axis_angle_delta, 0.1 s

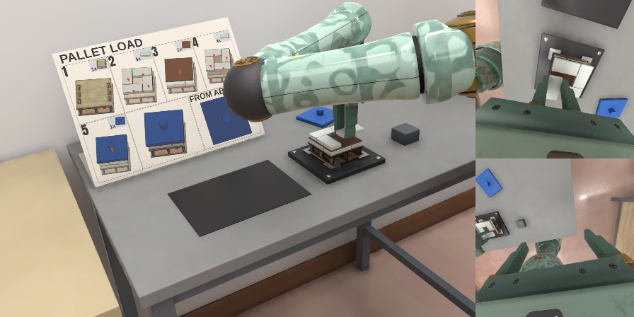R 425 -181 345, 0 0 -100, 0 -100 0, 110. L 400 203 86, 0 0 -100, 100 -2 0, 25. Camera -325 794 539, 79 -37 -48, -47 -88 -9

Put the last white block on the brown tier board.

right position: 0.0 0.0 0.0
left position: 0.0 0.1 -0.3; rotation: -0.04 -0.05 1.00 0.1; gripper: 1.7
